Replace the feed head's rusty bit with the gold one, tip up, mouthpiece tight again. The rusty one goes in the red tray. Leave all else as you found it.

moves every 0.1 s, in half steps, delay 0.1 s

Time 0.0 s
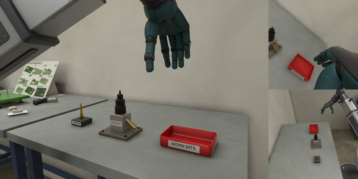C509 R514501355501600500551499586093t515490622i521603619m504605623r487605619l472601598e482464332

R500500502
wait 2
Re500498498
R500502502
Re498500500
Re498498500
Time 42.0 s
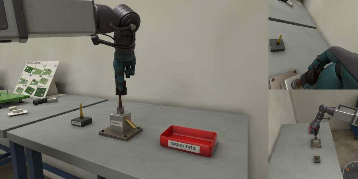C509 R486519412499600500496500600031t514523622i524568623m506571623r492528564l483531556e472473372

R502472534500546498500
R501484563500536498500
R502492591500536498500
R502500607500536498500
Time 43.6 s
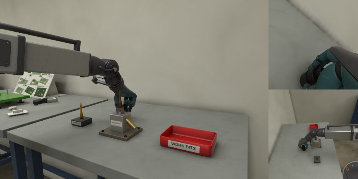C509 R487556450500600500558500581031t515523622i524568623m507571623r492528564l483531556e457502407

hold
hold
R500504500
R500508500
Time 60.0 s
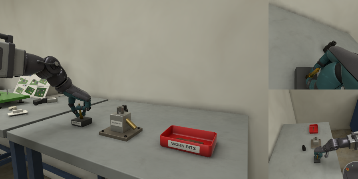C509 R442552436491598517589500546000t515537622i516561622m506536587r491531579l481533570e412500390

Rt501506498i500499500m500499498r500499497l501499499
Rt501509496i501493499m500498496r501499496l501499496
Rt501512496i502488498m500498496r501499496l502499496
Rt501512496m500498496r500499496l502500496
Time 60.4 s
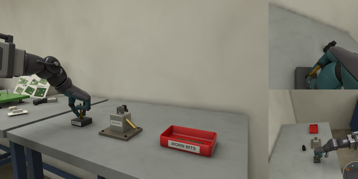C509 R442552436491598517589500546000t516540621i516562622m506535585r491530576l482532568e412500390

Rt501513496m501498496r500499496l502500496
Rm501498496r500499496l501499496
R502498502t501513495m500498496r500499496l501499496
R502486502m500498496r500499496l500499496
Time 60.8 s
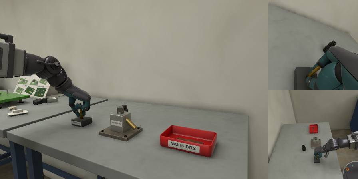C509 R442552436491598517589500546000t516540622i516561622m506534583r492529571l484531562e412500390

R502470502m500498496r500499496
R502446500m500499496r500499496l500500498
R504428499m500499496r500500496l500501498
R506416499
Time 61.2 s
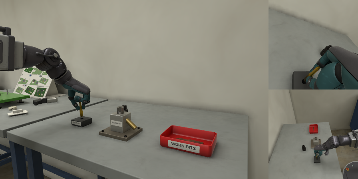C509 R442543436491598517589500546000t516540622i516561622m506534581r492528568l483530558e412494390

R513414496m501499496r500500497
R534426484
R554444472m501499496r500500497
R572468461m500499496
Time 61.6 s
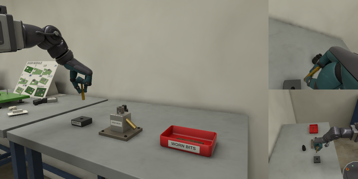C509 R447525433491598517589500546000t516540622i516561622m507533577r492528565l483531557e414480389

R585490453
R596498445m500499496r500501498
R603500441
R598502444t502513495m500500496
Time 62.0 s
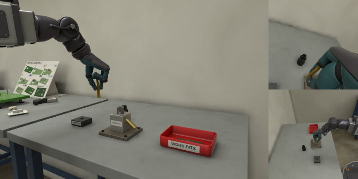C509 R467522422491598517588500547000t515540622i516561622m507532573r492529564l483531557e429476381

R585502451
R564506462
R545514476
R524520488
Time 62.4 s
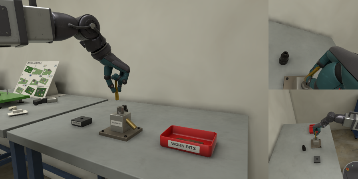C509 R483523412491598517588500547000t516540622i516561622m507533570r492529564l483531557e445477373

R510522496
R504516499
hold
hold
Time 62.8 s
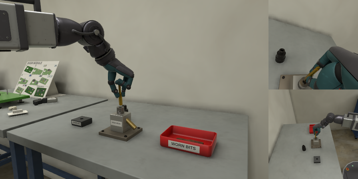C509 R486527411491598517588500547000t516540622i516561622m507533570r492529564l483531557e448480371

hold
R500502500498502500500
R498506500496502499500
R498510500
R500512500
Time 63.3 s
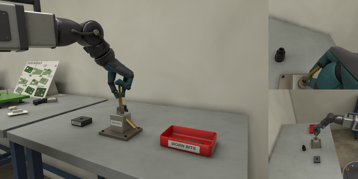C509 R485528411492599515589500546000t516540622i516561622m507533570r492529564l483531557e447481372

R502512500
R502510502
R500510502
R500512502
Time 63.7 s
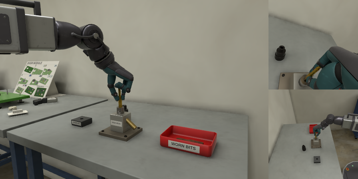C509 R485530411492599515589500546000t516540622i516561622m507533570r492529564l483531557e447482372

R500512500
R502510500
R502510502
R500510502
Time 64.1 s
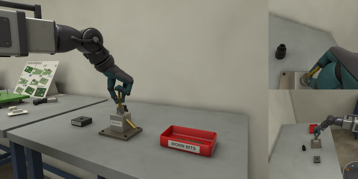C509 R485533411492599515589500546000t516540622i516561622m507533570r492529564l483531557e447484372

R500510500t503514494i501491498
R502512500
R502512502
R500500502
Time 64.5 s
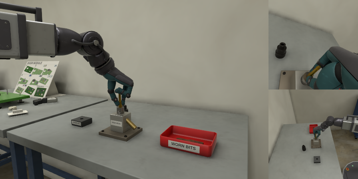C509 R486535411492599515589500546000t516541621i516562622m507533570r492529564l483531557e447486372

hold
hold
hold
hold
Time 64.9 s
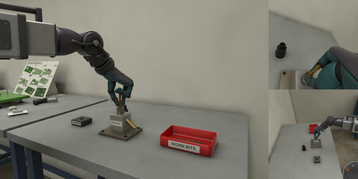C509 R485535411492599515589500546000t517541621i516562622m507533570r492529564l483531557e447486372

hold
R500500502500498500500t501510496i501493498
R500500502500496500500t500503499i500498500r500500499
Rt500499500i500501500r500499500l499500500
R502496500500498500500r499500500l499500500
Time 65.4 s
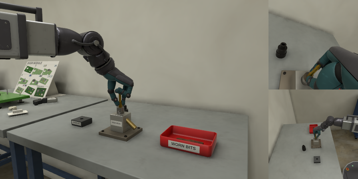C509 R485535411492599515588500547000t516540622i516563622m507533570r492529564l483531557e447486372

R502482500500500500500t500499500r500501500l501500500
R500464502500502500500r500501500l501500500
R500442502500502500500t501498499i500502500
R502428502t500493500i499505501m500500503r500500502l500500502
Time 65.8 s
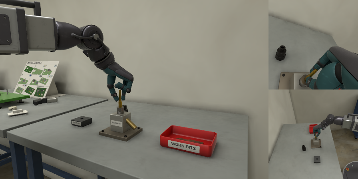C509 R485527411492599515588500547000t516539621i516564622m507533570r492529564l483531556e447480372

R503430506t499488500i499509500m500500507r500499506l500500508
R502440512498498500500t499495501i499501500m500502511r499501510l500500510
R501460530496490499500t499495500i499502500m500502507l500500505
R503480552495482497500t500495500i500504500m500501504r499502505l500500505
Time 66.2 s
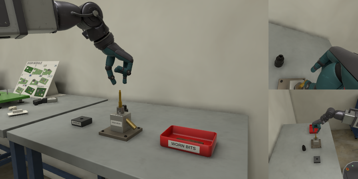C509 R485514413492599514588500548006t516530622i515569623m507534579r492529572l482531564e447470373

R505496576493474495500t499491500i500508500m500501503r500501503l500500504
R506508592491468493500t500489500i500510500r500501503l500501502
R505528599491466493500t500489500i500511500m499501503l500501502
R502548595493466493500t500488500i500511499m499501503l500501502
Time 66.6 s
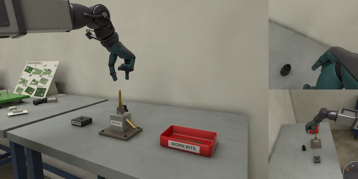C509 R486514430494600506576500565021t515520622i515578623m507535583r492531577l482531568e452468387

R502562583495472493500t500488500i500511499m500501503l500501503
R502570567495476493500t500490500i500509499
R502558548497482494500i500504499
R501540530499490496500
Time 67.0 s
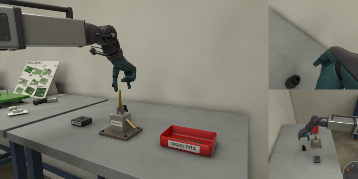C509 R487529448499600499560501580043t515506622i515591622m507536586r492531578l482532570e457480405

R500520514i500499500m500500501
R501506504502498500500
hold
hold
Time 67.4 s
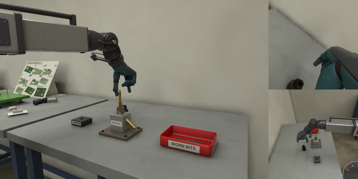C509 R487531449500600500558500582043t515505622i515590622m507536587r492531578l482532570e457482406

hold
Ri500501500m500501501
Rt500496501i502504500m499507510
Rt500491501i506509499m498526529
Rt500488500i506511498m499547533
Rt500490499i506509498m501554523
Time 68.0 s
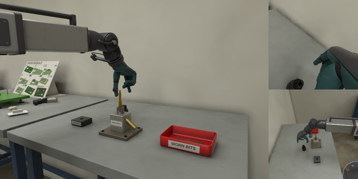C509 R487531449500600500558500582054t515500623i518595621m505544600r492531578l482532570e457482406

Rm502543508
Rm501524500
hold
Rt500501500m500501499
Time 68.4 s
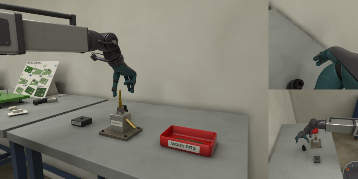C509 R487531449500600500558500582093t515491622i523603619m506602623r492531578l482532570e457482406

R502512500t500505500i500497501m500495500
R502530500t500508500i500494502m500492500
R502546500t500510500i500491502m500490500
R502554498t500511500i500490502m500489500
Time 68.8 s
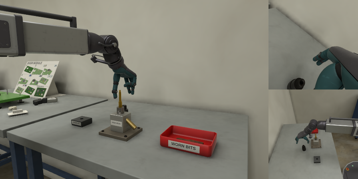C509 R487534449500600500558500582089t515496622i524600620m506599623r492531578l482532570e457485406

R502556498t500511500i500491502m500489500
R502552500t500511500i500492501m500489500
R502550500t500508500i500491501m500495500
R502548498t500505500i500494500m500495500
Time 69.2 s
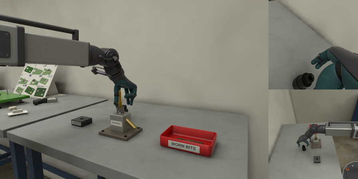C509 R487546449500600500558500582063t515509622i524589623m506585623r492531578l482532570e457495406

R502538500t500505500i500495500m500495500
R500530500498500500500t500502500i500496500
R500522500t500499500i500495500m500495500
R500518500t499500500i500495500m500495500
